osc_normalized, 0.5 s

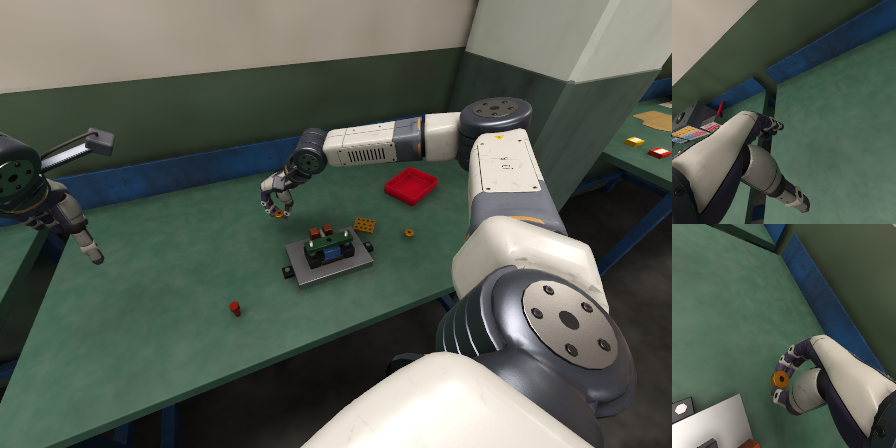R 595 -354 107, 0 0 -100, 96 29 0, 20, tips 15 30 124, 23 66 125, 6 64 125, -10 43 56, -22 42 51. L 625 -2 253, 0 0 -100, -100 0 0, 96, tips 15 12 123, 21 -106 124, 4 -106 125, -13 -107 122, -28 -104 102. Base. Head -46 43. Camera 107 -59 581, 51 -53 -68, -72 -69 0

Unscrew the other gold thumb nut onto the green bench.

[0.418, -0.020, -0.430, -0.010, -0.001, -0.296, 0.89, 0.000, 0.000, 0.000, 0.000, 0.000, 0.000, 0.000, 0.000, 0.000, 0.000, 0.000, 0.000, 0.000, 0.000, 0.000, 0.000, 0.000, 0.000, 0.000, 0.000, 0.000, -1.00, 0.000, 0.000, 0.000, 0.000, 0.000, 0.000, 0.000, 0.000, 0.000, 0.000, 0.000, 0.000, 0.000, 0.000, 0.000, 0.000, 0.000, 0.000, 0.000, 0.000]
